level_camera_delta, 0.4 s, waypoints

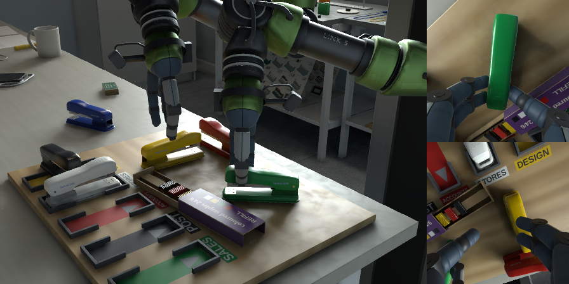R -80 304 774, 0 100 1, -31 0 95, 47, tips 0 -33 146, 12 31 147, -12 31 147. L 42 351 690, 1 100 5, -6 5 -100, 20, tips 0 19 145, 12 -18 146, -12 -18 147. Camera 1160, 0 40 92, 100 1 0

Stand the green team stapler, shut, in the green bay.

R500500500500500500501t500500500i500500500m500500500 L500459499499498510485t500478490i500517493m500519492
